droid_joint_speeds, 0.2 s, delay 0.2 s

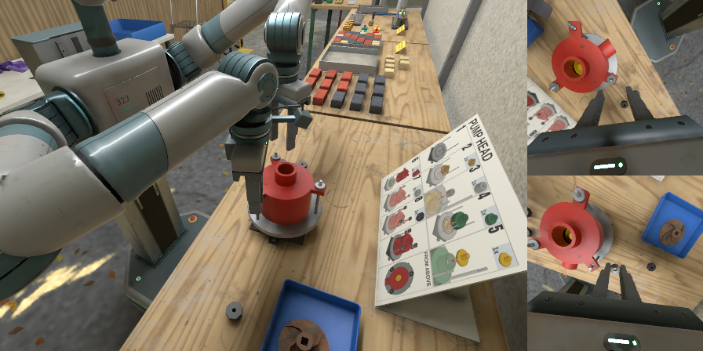R joints 104 32 -85 106 -75 98 -125, 557 -127 178, 0 0 -100, 36 -93 0, 21. L joints 126 27 -111 111 119 -77 145, 515 91 190, 0 0 -100, -94 34 0, 52. Torso joints 631. Base. Camera 753 -444 586, -36 65 -67, 88 47 -2

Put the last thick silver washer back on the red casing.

[-0.03, -0.08, 0.00, 0.06, -0.01, -0.04, 0.13, 1.00, -0.16, 0.38, -0.27, 0.14, -0.36, 0.13, 0.20, 0.59, 0.000, 0.000, 0.000, 0.00]
